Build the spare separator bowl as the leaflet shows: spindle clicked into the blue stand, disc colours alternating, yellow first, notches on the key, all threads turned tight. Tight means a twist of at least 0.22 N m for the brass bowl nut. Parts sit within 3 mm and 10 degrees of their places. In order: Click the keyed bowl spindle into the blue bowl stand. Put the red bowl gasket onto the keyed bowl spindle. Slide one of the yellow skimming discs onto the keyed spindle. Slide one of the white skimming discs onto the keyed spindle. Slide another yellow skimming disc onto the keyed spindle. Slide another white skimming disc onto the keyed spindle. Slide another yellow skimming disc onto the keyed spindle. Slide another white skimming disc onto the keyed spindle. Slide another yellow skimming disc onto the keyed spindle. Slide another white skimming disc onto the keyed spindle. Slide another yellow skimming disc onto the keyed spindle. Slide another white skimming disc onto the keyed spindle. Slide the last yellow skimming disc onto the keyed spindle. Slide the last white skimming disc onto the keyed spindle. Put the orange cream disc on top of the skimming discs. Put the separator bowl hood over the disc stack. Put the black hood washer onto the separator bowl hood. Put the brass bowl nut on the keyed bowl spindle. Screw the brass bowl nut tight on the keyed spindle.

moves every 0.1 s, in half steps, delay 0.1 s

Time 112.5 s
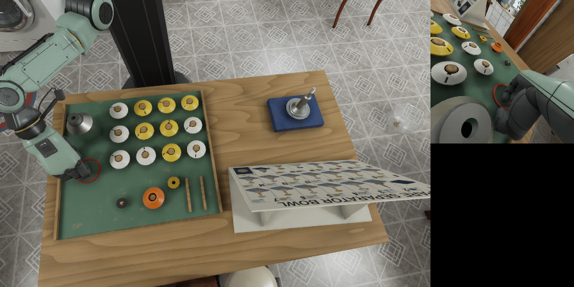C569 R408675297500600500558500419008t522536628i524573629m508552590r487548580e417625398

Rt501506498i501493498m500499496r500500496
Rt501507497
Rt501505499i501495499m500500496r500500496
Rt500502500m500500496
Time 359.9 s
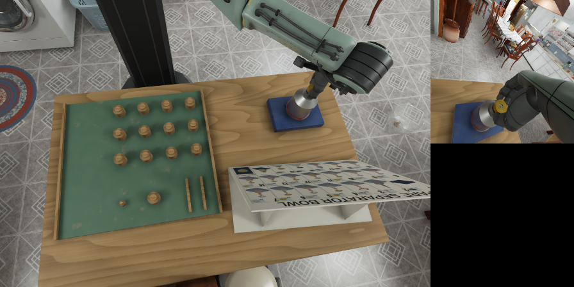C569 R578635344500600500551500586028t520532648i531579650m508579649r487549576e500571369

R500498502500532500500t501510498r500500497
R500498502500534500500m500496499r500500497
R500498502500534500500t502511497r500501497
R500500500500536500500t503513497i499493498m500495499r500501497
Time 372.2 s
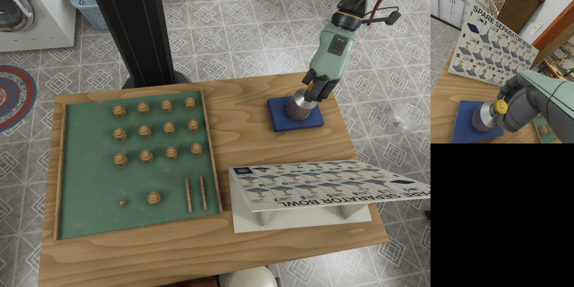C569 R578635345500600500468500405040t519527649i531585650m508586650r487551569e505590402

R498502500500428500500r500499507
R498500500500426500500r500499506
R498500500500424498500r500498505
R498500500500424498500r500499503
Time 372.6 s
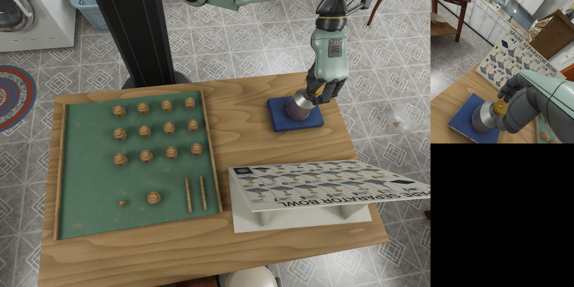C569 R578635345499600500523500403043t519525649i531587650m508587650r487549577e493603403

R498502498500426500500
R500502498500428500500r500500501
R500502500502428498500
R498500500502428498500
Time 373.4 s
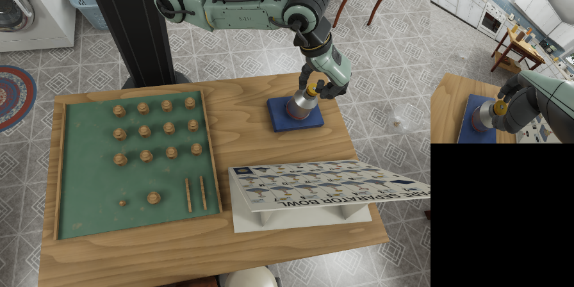C569 R578635345500600498597500477043t519525649i531587650m508587650r487549580e480609393

R500502498504426501500
R498500498502428500500
R498500500502430500500t500501500
R500500500504432501500
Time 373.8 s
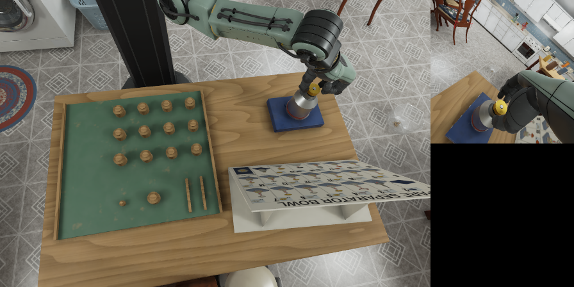C569 R578635344500600498595500532043t519525649i531587650m508587650r487549580e484601383

R500498500504436501500
R500498500502450500500
R498498500502462500500
R498498500500466502500
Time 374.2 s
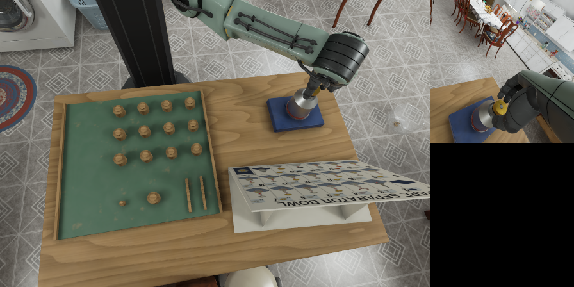C569 R578635344501600500572500569042t519526649i531587650m508587650r487549580e492587374

R500498498500468502500
R500498500500468500500
R500498500500474500500
R500500500500486500500
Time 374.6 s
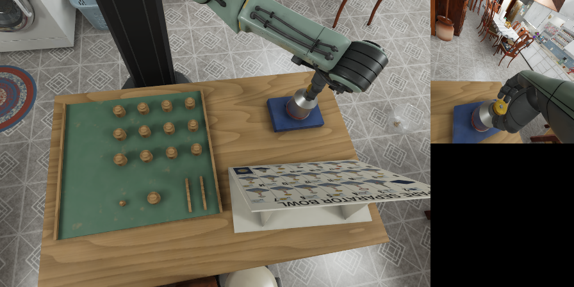C569 R578635344500600500555500583042t519526649i531587650m508587650r487549580e499575370

hold
hold
hold
Rt500503500i500496500m500496500
Rt500505500i500494500m500495500
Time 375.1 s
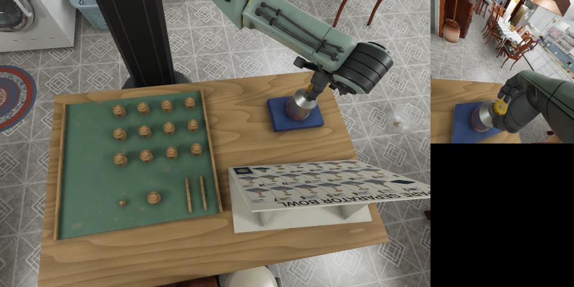C569 R578635344500600500550500587042t519526649i531587650m508587650r487549580e500570369

Ri500494500m500494500
Rt500504500i500494500m500494500
Rt500499500i500498500m500498500
Rt500504499i499498499m500499499r500500499
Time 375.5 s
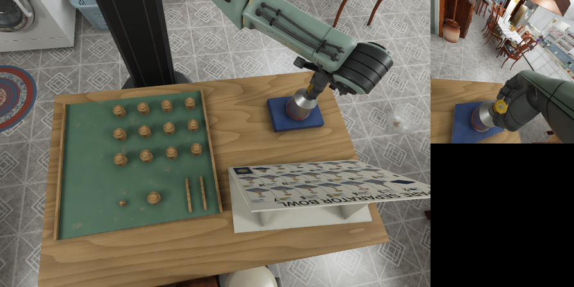C569 R578635344500600500550500587031t519530649i531581650m508580650r487549580e500570369

Rt501510498i499496498m500497498r500500497
Rt501515496i499493498m500495497r500500496
R500498500500506500500
R500498500500520500500t501514497i499492499m500494499r500500497
R500498502500532500500i499492498r500500497
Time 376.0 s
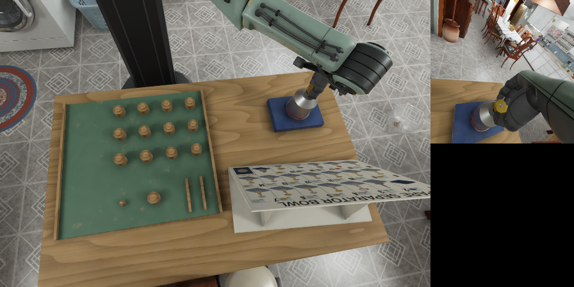C569 R578635344500600500552500586028t519532648i531579650m508579649r487549576e500572369

R500498502500534500500t502513497r500500497
R500498502500534500500m499495498r500501497
R500498500500534500500t503514497r500501497
R500498500500542500500
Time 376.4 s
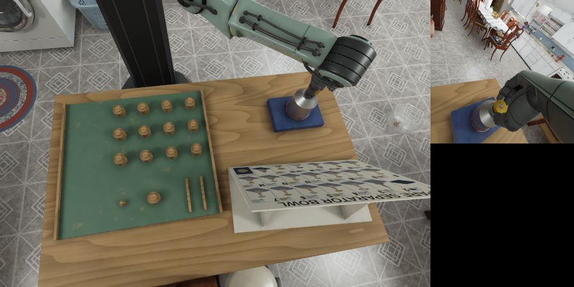C569 R578635344500600500569500573027t518532648i531578650m508578650r487549573e494585373

R500498502500556500500r500501497
R500498502500564500500
R500498502498568500500
R500498502498570500500r500501498
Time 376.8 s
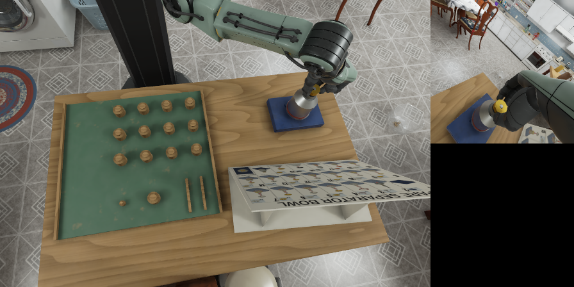C569 R578635344499600501593500537027t519532648i531579650m508578649r487550569e486597380

R500498502498572498500
R500498502500574500500
R502498502500574500500
R502498502498572500500
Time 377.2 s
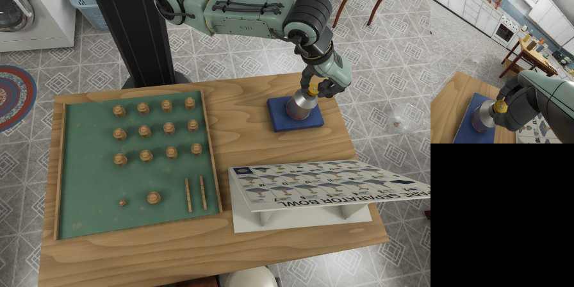C569 R578635344500600501598500483027t518532648i531579650m508578649r487551567e481607390

R501498504498572502500
R502498502498572502500
R502498502498572502500
R502498502498572502500
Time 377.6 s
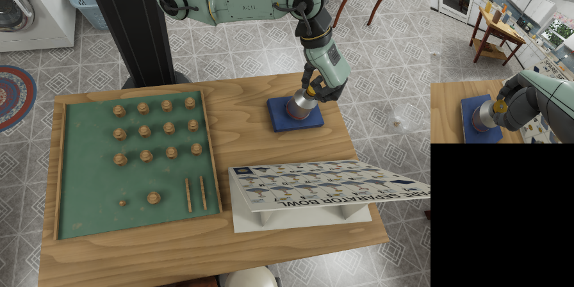C569 R578635344500600501575500433027t518532648i531579650m508578649r487551567e481610398

R504498503498574502500
R504498503500576502500
R504498503500578502500
R504498503498576502500t504514496
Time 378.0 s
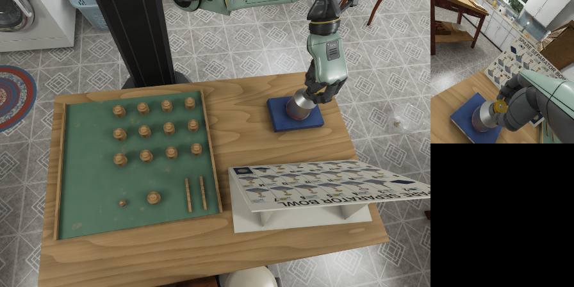C569 R578635344501600501527501404027t518532648i531579650m508578649r487551567e489606402

R504498503498572502500
R504498501500568502500
R504496501502562502500
R504496501502550502500
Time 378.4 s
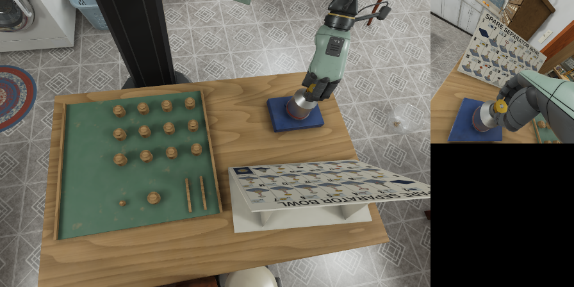C569 R578635344501600500478500402027t518532648i531579650m508578649r487551567e501594402

R504496501500538502500
R504496501500532502500
R504496501502530500500t505514497m500494498
R504496501502532500500
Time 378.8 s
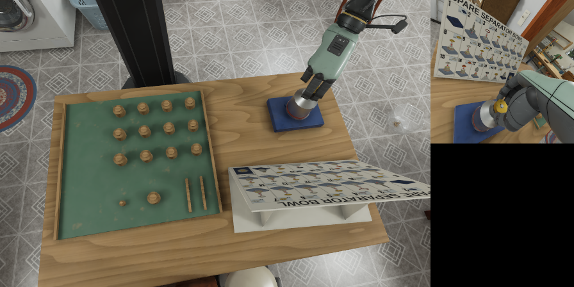C569 R578635345500600499443500418027t518533648i531579650m508578649r487551567e510582400

R502496500500530500500
R502496500500516500500
R502496500502504502500
hold
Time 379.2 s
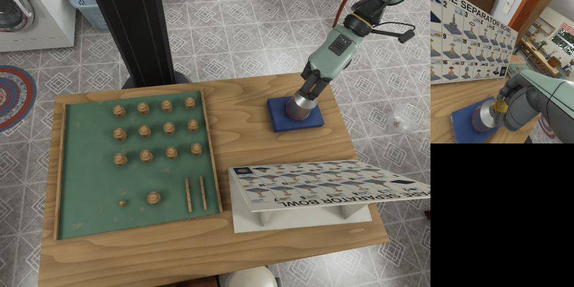C569 R578635345501600499428500431027t519533648i531579650m508579649r487551567e516572397

hold
Rt503509498i499494499m500496499
R502498498500496500500t501503500i500498500m500499500
R502498498500486500500t500499500i500501500m500501500
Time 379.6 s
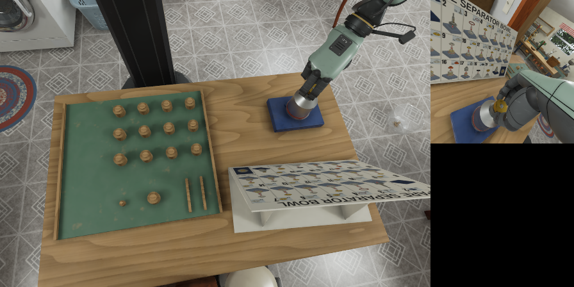C569 R578635345500600500428500431027t519533648i531580650m508579649r487551567e516570397

R502498500500476500500
R502500500502464500500t500499500i500501500m500501500
R500502502502458500500i500501500
R498500502500456500500t500497500i500503500m500503500
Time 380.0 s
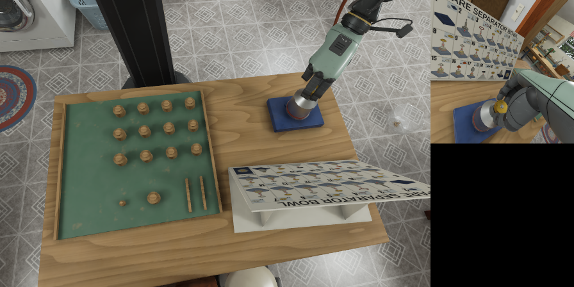C569 R578635344500600500441500420031t519531648i531581650m508581650r487551567e511580399

R500500502498452500500t500495500i500505500m500506500r500499504
R500502500500444500500t501496500m501507500r500498506
R498504500500436500500t501497500i500503500m501504500r500499508
R498502500500430500500m500501500r500499507
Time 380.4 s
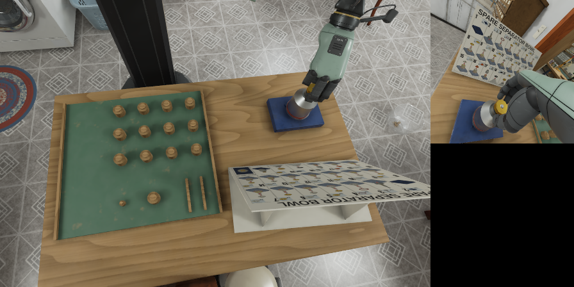C569 R578635345500600500474500403040t519527648i531585650m508586650r487550570e502594402

R498500500500426500500m500499500r500499506
R498500500500424500500r500499504
R498502500500426498500
R498502498500428498500r500500501
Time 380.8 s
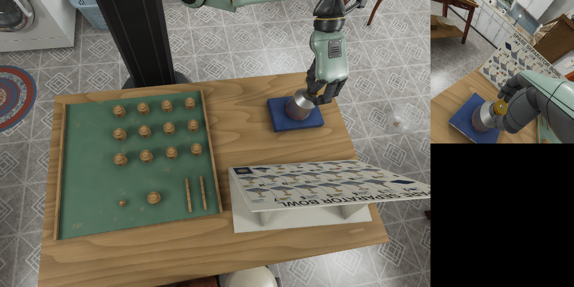C569 R578635345499600500530500405042t519526648i531587650m508587650r487549578e490605403

R498502498502426498500
R500500500502426500500
R500500500502428498500
R500502500502426498500
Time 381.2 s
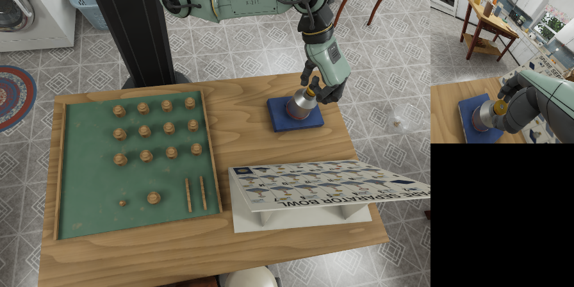C569 R578635345499600499576500435042t519526648i531587650m508587650r487549579e482610399

R498502498502426500500
R500500498502428500500
R500500498502428498500
R500500498504430499500
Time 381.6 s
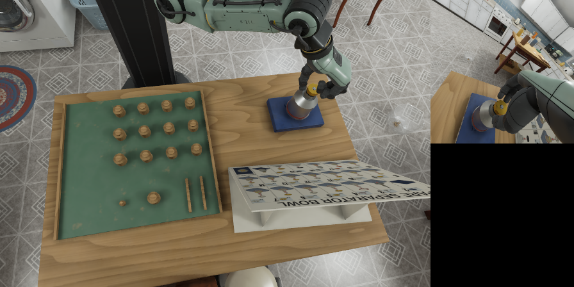C569 R578635344499600499598500479042t519526648i531587650m508587650r487549579e481607391

R498498498504454501500
hold
R498500500502498500500
R500500502
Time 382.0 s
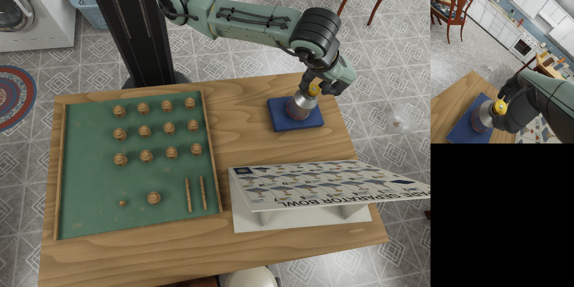C569 R578635344500600499598500520042t519526648i531587650m508587650r487549579e484602384

Rt500501500i500498500m500499500
Rt500504500i500495500m500495500
Rt500507500i500495500
Rt500505500i500494500m500495500
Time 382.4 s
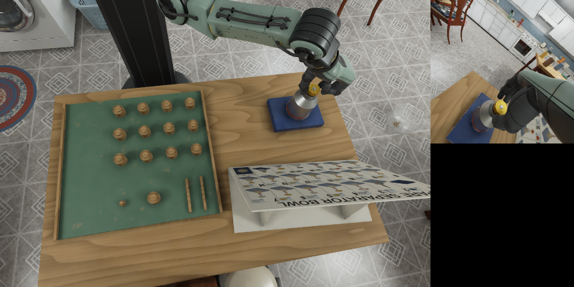C569 R578635344500600500598500520039t520527648i531585650m508585650r487549579e484602384

Rt500499500i500494500m500495500
Rm500495500
Rt500505499i499498499m500499499
Rt501511498i499497498m500498498r500500496
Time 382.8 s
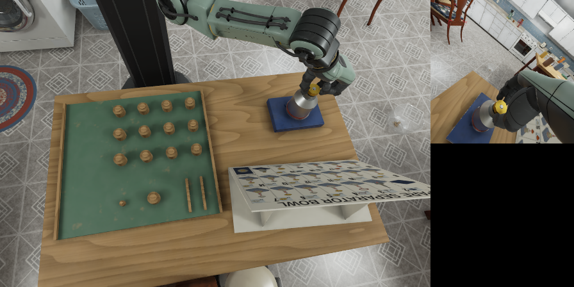C569 R578635344500600500598500520031t519529648i531579650m508579650r487549579e484602384

R498500500500504500500t501510499
R500500500500528500500t501509498i500496499
R500500500500558500500m500497499r500500497
R500500502500572500500t501509498i499495499r500500497
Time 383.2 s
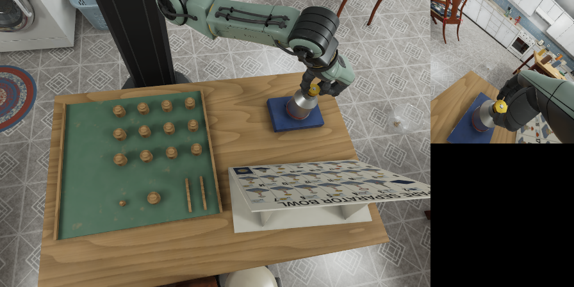C569 R578635344500600500599500511029t519531648i531579649m508579649r487549576e483603386

R502500502498574500500t501510498i499494499m500496499r500500497
R502500502498574500500t502512497i499493498r500501497
R502500502500574500500t502513497m499495498r500501497
R502500500500574500500t503514497i499492498m499494498r500501497
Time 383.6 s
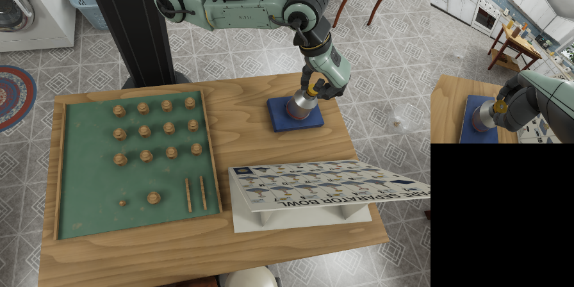C569 R578635344500600500593500464028t518532648i531579650m508579649r487549573e480609395

R502500502498574502500r500501497
R502498502498574502500
R502500500498576502500
R502500500500578502500r499501499
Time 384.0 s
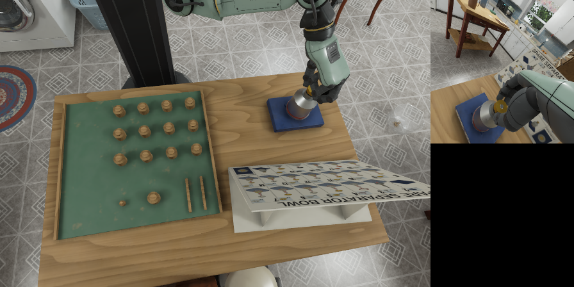C569 R578635344500600501554500416027t518532648i531579650m508578649r487550568e484609401

R502498502500576502500
R502498502498552502500
R502498502498522502500
hold
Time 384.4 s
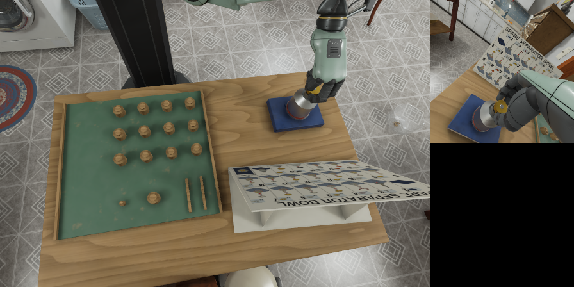C569 R578635344500600500506500400027t517532648i531578650m508578649r486551567e494602403

hold
Rt503508499i499495499m500496499
R500500500500496500500t500501500i500499500m500499500
R500500500500488500500t500499500i500501500m500501500
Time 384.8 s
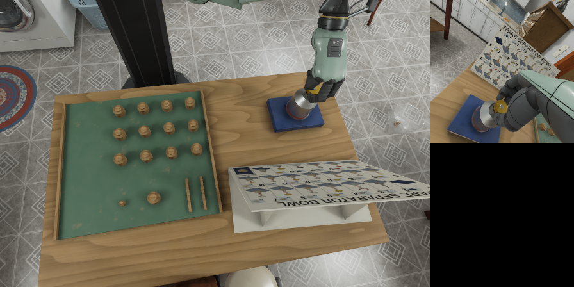C569 R578635344500600500504500400028t517532648i531578650m508579649r486551567e495601403

R500500502500474500500
R500500500500452500500t500499500i500501500m500501500
R500500500502432500500i500501500m500501500
R498500500502426500500t500496500i500504500m500504500
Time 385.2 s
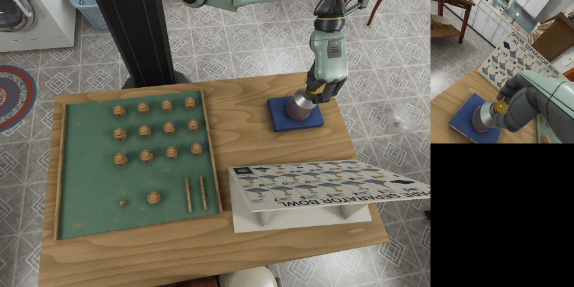C569 R578635345500600500525500403031t517530648i531580650m508581649r486551567e490605403

R498500500500424498500t501495500i500506500m500506500r500498505
R498500500500426498500t502496500r501499506
R498500500500428498500r501499506
R498500498502428498500m501501500r500499507
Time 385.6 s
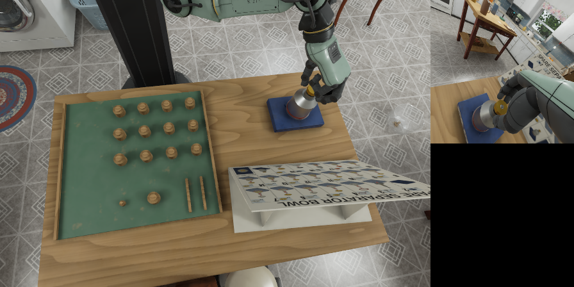C569 R578635345499600499574500432041t518526648i531585650m507586649r486550571e482610399

R498502498502428500500r500499506
R498500498502430498500r500499505
R500498498502428498500
R498500498502426500500i499501500
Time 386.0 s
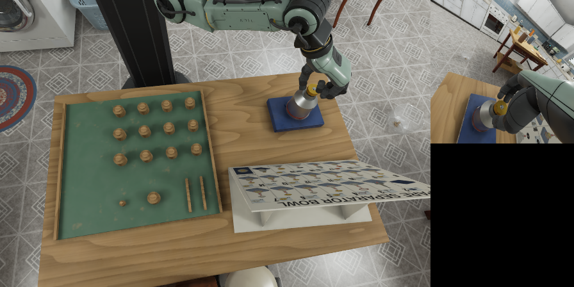C569 R578635345500600499598500481042t519525648i531586650m508587649r486549579e481608391

R500500498502430500500
R500500498502456500500
R498498498502484500500
R498498502
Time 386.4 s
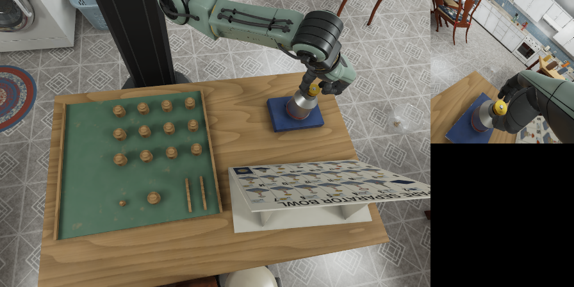C569 R578635344500600499596500527043t519525648i530587650m508587649r487548580e485600383

hold
hold
hold
Rt501503500i500497500m500498500
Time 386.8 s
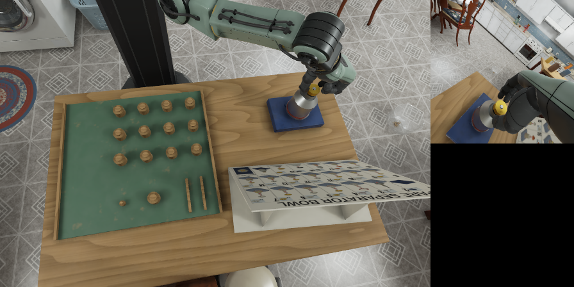C569 R578635344500600500596500529043t519525648i530587650m508587649r487548580e485600382

Rt501506500i500493500m500494500
Rt500509500i500490500m500491500
Rt500511500i500489500m500489500
Rt500501500i500501500m500501500
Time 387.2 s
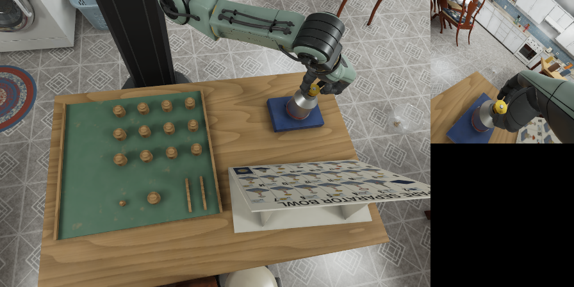C569 R578635344500600500596500529033t519530649i530581650m508582650r487548580e485600382

Rt501509497i499498498m499499498r500500498
Rt502519494i499494497m499495496r500500496
Rt502523493i499490497m499492497
Rr500500496
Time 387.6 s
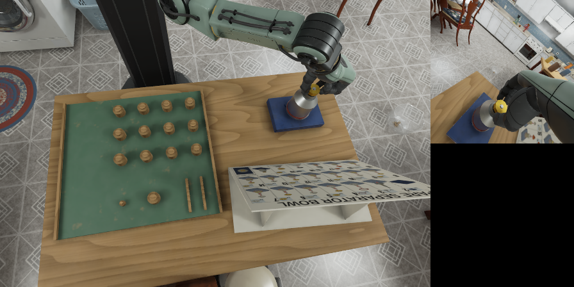C569 R578635344500600500596500528029t520532648i530579649m508580648r487549578e485600382

Rt502523493i499488497m500490497r500500497
Rr500500497
Rr500501497
Rr500501497
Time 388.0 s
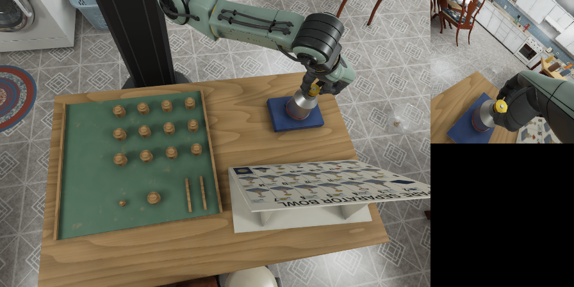C569 R578635344500600500596500528027t520532648i531578649m508579649r487549573e485600382

R502498500500508500500
R502500500500528500500r500501497
R502500500500544500500
R500498500500550500500
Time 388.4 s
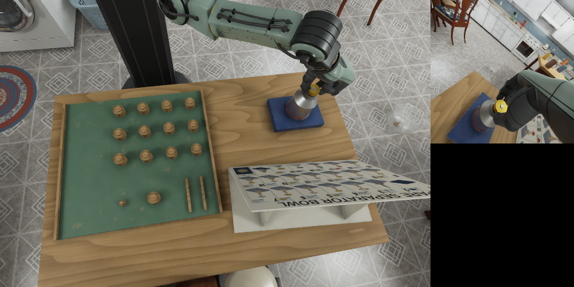C569 R578635344500600500598500519027t519532648i531577649m508579649r487550570e484602384

R500500500498550500500t504524493i498491497r500501498
R502500500498550500500
R500498500500550500500
R500498498500550500500
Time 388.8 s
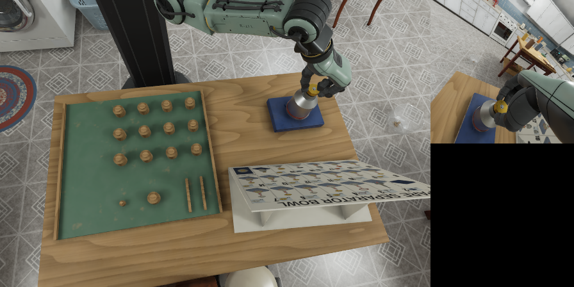C569 R578635345500600500598500482027t517532648i531577649m508579649r487551567e481607391

R500500498498550500500t507523493m499489496
R500500500498550500500
R500498500500550500500
R500498498500550502500t508523493
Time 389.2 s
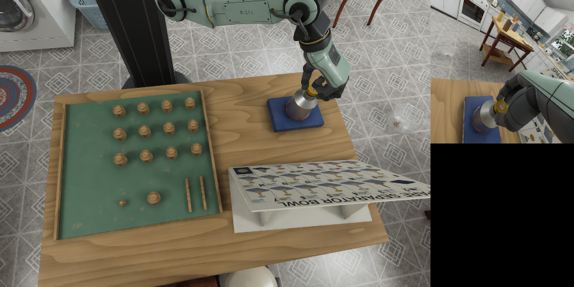C569 R578635345500600500585500447026t516533648i531577649m508580649r487551567e480610397

R500498498498550502500
R500498498498550500500
R500498498500540500500t509522494i498491498
R500498498500522502500
